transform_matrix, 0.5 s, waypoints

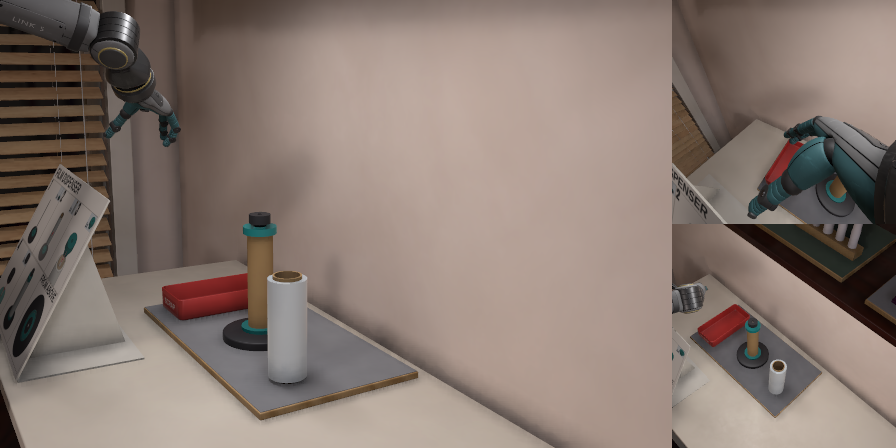R 499 119 1109, -20 62 -76, 98 15 -13, 81, tips 13 -10 103, 18 89 104, 3 90 105. Base. Camera 148 -1105 1241, 50 84 -22, 86 -51 1
matrix: -0.037 0.980 -0.196 0.499 0.773 0.152 0.615 0.119 0.633 -0.129 -0.763 1.109; gripper: 0.081; thumb: 0.013 -0.010 0.103; index: 0.018 0.089 0.104; middle: 0.003 0.090 0.105
base: 0.000 0.000 0.000

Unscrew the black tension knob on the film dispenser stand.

matrix: -0.229 0.973 -0.001 0.658 0.973 0.229 -0.004 -0.017 -0.003 -0.002 -1.000 1.039
base: 0.000 0.000 0.001
